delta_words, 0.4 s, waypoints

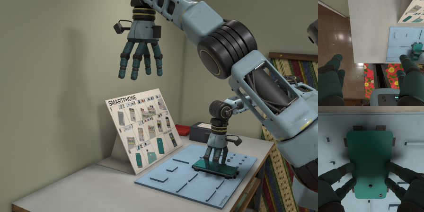R 242 466 1144, 0 100 0, -48 0 -88, 58, tips 19 -38 121, 19 36 121, -19 36 121, -19 -38 121. L -41 87 840, 0 100 0, 48 0 88, 112, tips 19 66 131, 19 -66 131, -19 -66 131, -19 66 131. Base. Camera 497, 1 21 98, 100 -5 0

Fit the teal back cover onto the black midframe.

R up 4 away 1 tipaway 0 open 5t500496507i500503507m500503507r500496507 L left 1 away 2 tipaway 0 B500500500
